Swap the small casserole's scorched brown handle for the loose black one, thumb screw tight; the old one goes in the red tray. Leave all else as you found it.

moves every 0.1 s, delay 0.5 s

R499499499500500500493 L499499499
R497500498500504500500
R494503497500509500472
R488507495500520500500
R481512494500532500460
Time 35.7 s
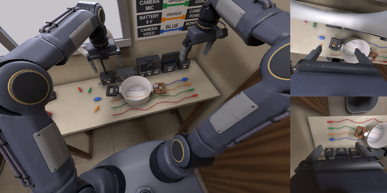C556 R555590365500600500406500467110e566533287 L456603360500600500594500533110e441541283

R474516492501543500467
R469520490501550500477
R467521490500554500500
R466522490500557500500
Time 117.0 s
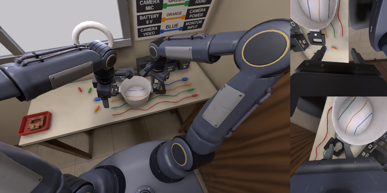C556 R514629354500600500414500551034e560535300 L457615326483598499505499400084e428533263

R500499499501438500500
R500499499501438499500
R500500499500437499500
R500499499500438500500e507505506
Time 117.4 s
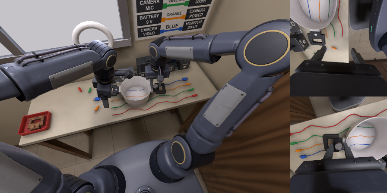C556 R514629354500600500406499466034e562536302 L457615326483598499505499400084e428533263

R500499499500438500500
R500499499500438500500
R499500499500438500500
R500499499500437500500
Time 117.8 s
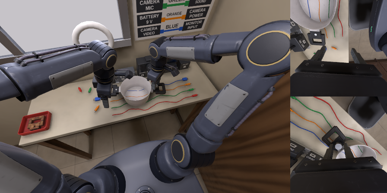C556 R514629354500600500467500406034e563537303 L457615326483598499505499400084e428533263

R500499499501437500500
R500499499501438500500
R500500499500441500466
R500500499500462500500
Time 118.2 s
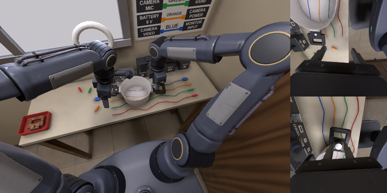C556 R514629354500600500551500414034e566539304 L457616326483598499505499400084e428533263

hold
hold
R499499499500500500500
hold
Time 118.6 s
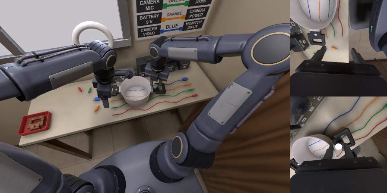C556 R514629354500600500599500484034e568540306 L457616326483598499505499400084e428533263

hold
hold
R499499499500525500500
R499499499500549500500
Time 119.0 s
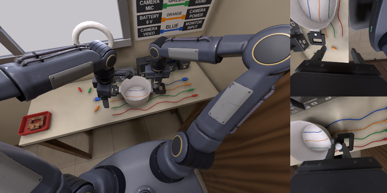C556 R514629354500600500600500507024e569541306 L457616326483598499505499400084e428533263

R499499499500563500500
R499499499500563500500e496497498
R500499499500563500500
R500499499500564500500
R500499499500564500500
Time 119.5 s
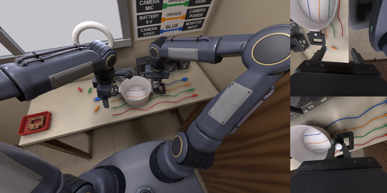C556 R514629354500600500597500475024e567540305 L457616326483598499505499400084e428533263

R500499499500563500500
R500499499500563500500
R500499499500564500500
R500499499500562500500
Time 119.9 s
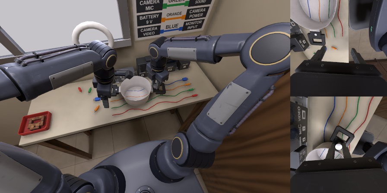C556 R514629354500600500542500409024e565538304 L457616326483598499505499400084e428533263

R500499499500563500500
R500499499500563500500
R500499499500563500500
R500499499500564500500
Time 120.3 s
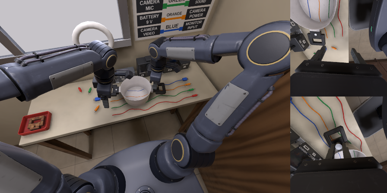C556 R514629354500600500456500410024e563537302 L457616326483598499505499400084e428533263

R500499499500563500500
R500499499500559501500
R500499499500554501500
R500499499500548500500e500500499
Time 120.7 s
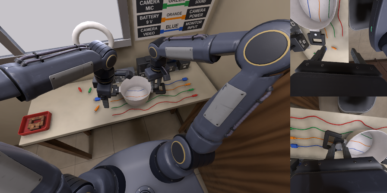C556 R514629354500600500402500478024e561536301 L457616326483598499505499400084e428533263

R500499499500541500500
R500499499500533500500
R500499499501526500500
R500499499501518500500
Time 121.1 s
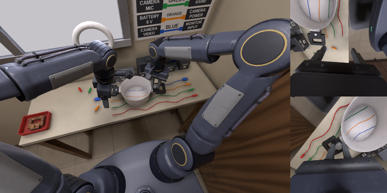C556 R514629354500600500418500557024e559535300 L457616326483598499505499400084e428533263

R500499499500510500500
R500499499500498500500
hold
hold
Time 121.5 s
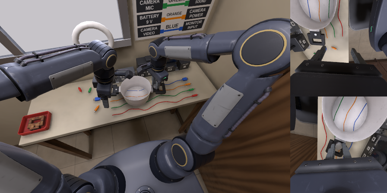C556 R514629354500600500454500589024e558534300 L457615326483598499505499400084e428533263

hold
hold
R500499498500499500516
hold
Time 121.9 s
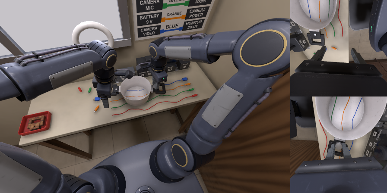C556 R514629354500600500459500591024e558534300 L457615326483598499505499400084e428533263

hold
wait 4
R500495500
R500489498500500500507
R501480494
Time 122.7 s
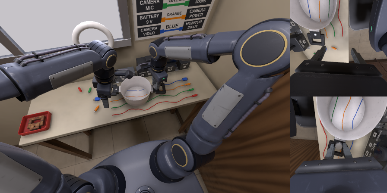C556 R514629353500600500458500591040e558534299 L457615326483598499505499400084e428533263

R503473488500500500519
R506465480
R508461473500500500523
R509463470
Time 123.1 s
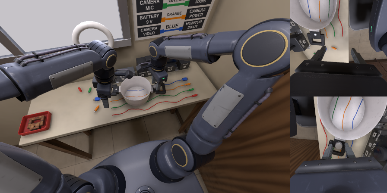C556 R514627354500600500458500591047e559534299 L457615326483598499505499400084e428533263

R509468470500500500510
R507478477
R504486485
hold
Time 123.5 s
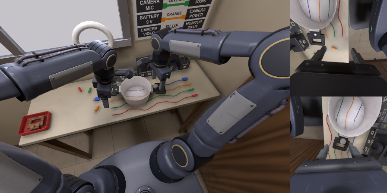C556 R516614347500600500458500591080e563532288 L457615326483598499505499400084e428533263

hold
R500499499
hold
hold
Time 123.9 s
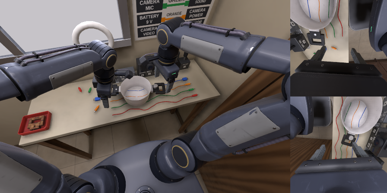C556 R519605338500600500458499591090e568532278 L457615326483598499505499400084e428533264

hold
hold
hold
hold
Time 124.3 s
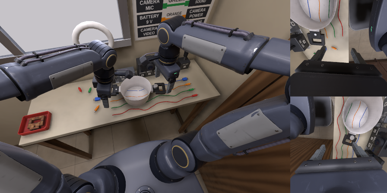C556 R519604337500600500458500591090e568532277 L457615326483598499505499400084e428533264

hold
hold
hold
hold
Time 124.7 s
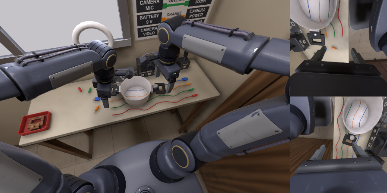C556 R519604337500600500458500591090e568532277 L457615326483598499505499400084e428533264

hold
hold
hold
hold
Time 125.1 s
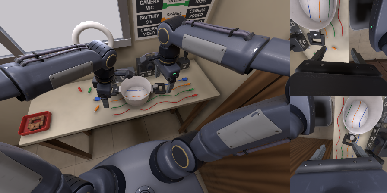C556 R519604337500600500458500591090e568532277 L457615326483598499505499400084e428533264

done
